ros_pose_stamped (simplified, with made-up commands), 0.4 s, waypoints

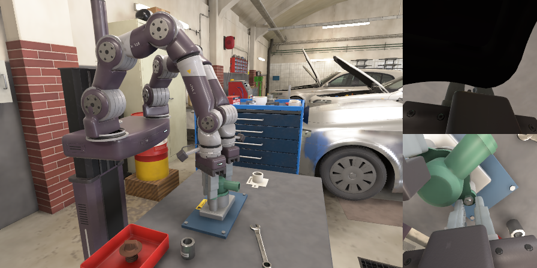R 401 -188 92, -1 0 -100, 73 -68 -1, 18. L 430 -80 93, 0 0 -100, -74 67 0, 18. Base. Camera 545 -829 433, -25 94 -23, 97 25 -2
right_pose: {position: {x: 0.4008, y: -0.1878, z: 0.0921}, orientation: {x: -0.917, y: -0.398, z: 0.005, w: 0.001}}
right_gripper: {position: 0.0180}
left_pose: {position: {x: 0.4296, y: -0.0802, z: 0.0927}, orientation: {x: -0.404, y: 0.915, z: -0.001, w: 0.001}}
left_gripper: {position: 0.0180}
base: {forward: 0.0000, left: 0.0000, turn_left: 0.000}

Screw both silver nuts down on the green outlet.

right_pose: {position: {x: 0.4098, y: -0.1897, z: 0.0921}, orientation: {x: -0.634, y: -0.773, z: 0.002, w: 0.001}}
left_pose: {position: {x: 0.4211, y: -0.0783, z: 0.0927}, orientation: {x: -0.776, y: 0.631, z: -0.001, w: -0.002}}
base: {forward: 0.0001, left: 0.0000, turn_left: 0.000}
